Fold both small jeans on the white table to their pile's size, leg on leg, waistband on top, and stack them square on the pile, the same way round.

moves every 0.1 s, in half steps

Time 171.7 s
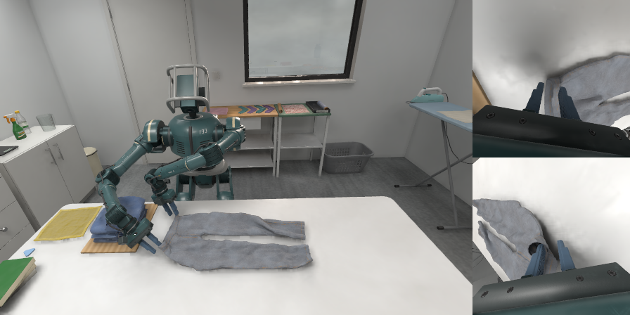C527 R412691420561579490424554464025e341648490 L416691474530595490590469469030e471612473

R462472502500500500504 L487478501499500502503
R475468501501502504500e484474500 L494472500501504504500
R489464503503502511503 L502464501502506507500
R499454504507504514500 L511454499504506509500
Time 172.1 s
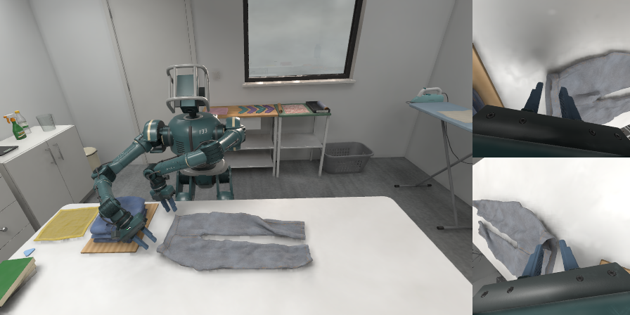C527 R408684421557582491421551466032e337643491 L415685474526596490590472466033e472609473

R502444507507504514504 L516442500504506509505
R504434507505504514500 L525432499504508509500
R508426508505504514504 L534424499504508507500
R510418509505504514500 L542414497504508507500e569452498
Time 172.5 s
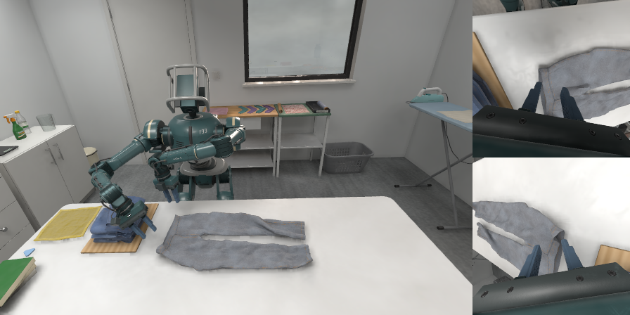C527 R409670422548587492415544471040e338636487 L421670473519598492590479461038e483601471

R512418509505502514500 L544414497504506507500e570452502
R509446506504502509500 L529444500503504505500
R505480503 L510480501501502502503
hold
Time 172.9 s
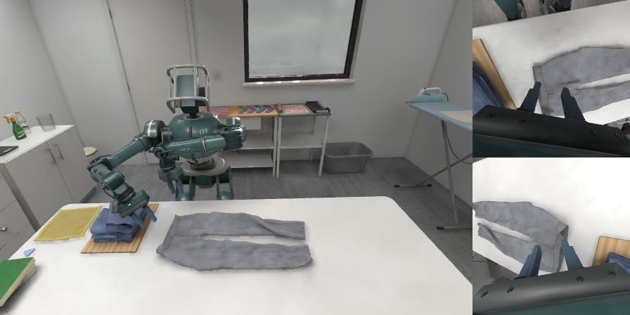C527 R410660423543590493412540473040e340630484 L426660473515599492589483458041e493595471

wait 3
L500500500
hold
hold
B500501500
B500505500
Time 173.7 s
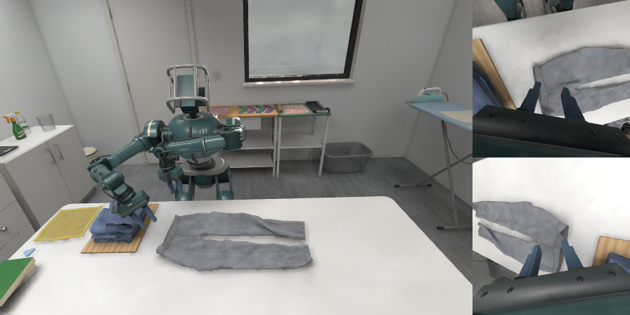C527 R410660423543590493413540473040e340630484 L426660473515599492589483458041e493595471

B501510500
B501515500
B501520500
B501525500
